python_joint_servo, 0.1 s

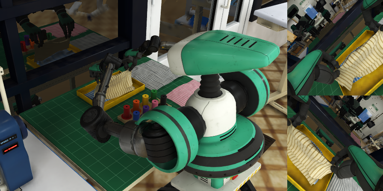R joints 96 48 -87 82 -114 47 -153, 695 -215 915, 17 0 -99, 95 26 16, 0, tips 15 41 123, 23 54 125, 6 53 124, -10 43 56, -22 42 51. L joints 80 10 -62 72 29 -72 44, 684 -26 917, 16 1 -99, -98 16 -15, 0, tips 17 -40 123, 24 -54 125, 6 -54 124, -10 -43 56, -22 -42 51. Torso joints 198. Base. Camera -402 762 1764, 58 -58 -57, -69 -73 4
right.servo_j([1.676, 0.838, -1.521, 1.438, -1.994, 0.817, -2.669])
right.gripper.move(0.000)
right.move_thumb(0.015, 0.041, 0.123)
right.move_index(0.023, 0.054, 0.125)
right.move_middle(0.006, 0.053, 0.124)
right.move_ring(-0.010, 0.043, 0.056)
right.move_little(-0.022, 0.042, 0.051)
left.servo_j([1.393, 0.168, -1.078, 1.249, 0.510, -1.264, 0.769])
left.gripper.move(0.000)
left.move_thumb(0.017, -0.040, 0.123)
left.move_index(0.024, -0.054, 0.125)
left.move_middle(0.006, -0.054, 0.124)
left.move_ring(-0.010, -0.043, 0.056)
left.move_little(-0.022, -0.042, 0.051)
torso.move(0.198)
base.move(0.000, 0.000, 0.000)

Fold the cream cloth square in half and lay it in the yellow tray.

right.servo_j([1.676, 0.840, -1.521, 1.440, -1.997, 0.816, -2.667])
right.move_thumb(0.017, 0.059, 0.116)
right.move_index(0.021, 0.045, 0.122)
right.move_middle(0.006, 0.046, 0.121)
right.move_ring(-0.011, 0.042, 0.056)
left.servo_j([1.392, 0.169, -1.078, 1.251, 0.509, -1.264, 0.770])
left.move_thumb(0.017, -0.056, 0.116)
left.move_index(0.022, -0.044, 0.121)
left.move_middle(0.005, -0.046, 0.120)
left.move_ring(-0.010, -0.044, 0.056)
left.move_little(-0.021, -0.041, 0.051)
